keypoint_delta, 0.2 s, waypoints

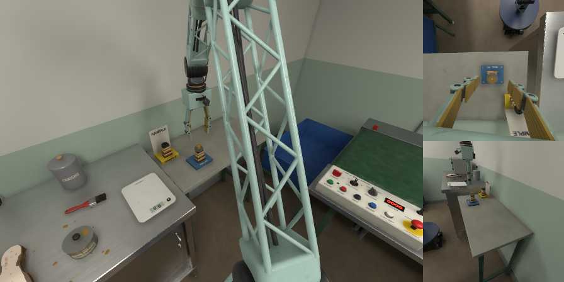R -70 552 813, 0 100 1, -85 0 -53, 90. Camera 779, 0 60 80, 100 0 0

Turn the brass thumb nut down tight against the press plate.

R506477480500500497500499497
